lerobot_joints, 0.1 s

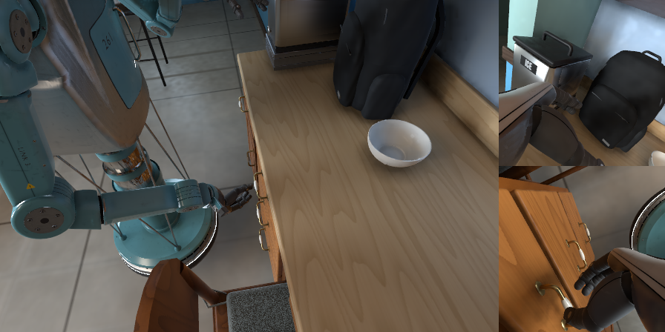R joints -10 21 -18 89 -142 27 -24, 391 -190 41, 86 47 -19, -22 0 -98, 30, tips 15 25 124, 21 69 125, 4 71 125. L joints 30 26 -38 143 -6 -95 120, 476 115 440, 62 -62 -48, -65 -75 12, 96, tips 15 12 123, 21 -106 124, 4 -106 125. Torso joints 304. Camera 377 -657 736, 4 63 -77, 99 -14 -7
{"right_j1.pos": -10.0, "right_j2.pos": 20.5, "right_j3.pos": -18.4, "right_j4.pos": 88.8, "right_j5.pos": -142.4, "right_j6.pos": 26.7, "right_j7.pos": -24.1, "right_grip.pos": 31, "right_thumb_x.pos": 15.3, "right_thumb_y.pos": 25.2, "right_thumb_z.pos": 123.8, "right_index_x.pos": 21.0, "right_index_y.pos": 69.4, "right_index_z.pos": 125.1, "right_middle_x.pos": 4.2, "right_middle_y.pos": 70.9, "right_middle_z.pos": 125.0, "left_j1.pos": 30.4, "left_j2.pos": 26.1, "left_j3.pos": -38.2, "left_j4.pos": 143.1, "left_j5.pos": -5.6, "left_j6.pos": -95.5, "left_j7.pos": 119.8, "left_grip.pos": 100, "left_thumb_x.pos": 15.1, "left_thumb_y.pos": 11.9, "left_thumb_z.pos": 123.1, "left_index_x.pos": 21.2, "left_index_y.pos": -105.6, "left_index_z.pos": 124.3, "left_middle_x.pos": 4.1, "left_middle_y.pos": -106.1, "left_middle_z.pos": 125.3, "t1.pos": 303.7}

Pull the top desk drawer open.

{"right_j1.pos": -6.2, "right_j2.pos": 18.0, "right_j3.pos": -19.0, "right_j4.pos": 85.3, "right_j5.pos": -143.6, "right_j6.pos": 27.9, "right_j7.pos": -24.1, "right_grip.pos": 21, "right_thumb_x.pos": 15.3, "right_thumb_y.pos": 26.2, "right_thumb_z.pos": 123.8, "right_index_x.pos": 21.0, "right_index_y.pos": 68.4, "right_index_z.pos": 125.1, "right_middle_x.pos": 4.2, "right_middle_y.pos": 69.9, "right_middle_z.pos": 124.9, "left_j1.pos": 30.3, "left_j2.pos": 26.1, "left_j3.pos": -38.2, "left_j4.pos": 143.1, "left_j5.pos": -5.6, "left_j6.pos": -95.4, "left_j7.pos": 119.9, "left_grip.pos": 100, "left_thumb_x.pos": 15.1, "left_thumb_y.pos": 11.9, "left_thumb_z.pos": 123.1, "left_index_x.pos": 21.2, "left_index_y.pos": -105.6, "left_index_z.pos": 124.3, "left_middle_x.pos": 4.1, "left_middle_y.pos": -106.1, "left_middle_z.pos": 125.3, "t1.pos": 303.7}
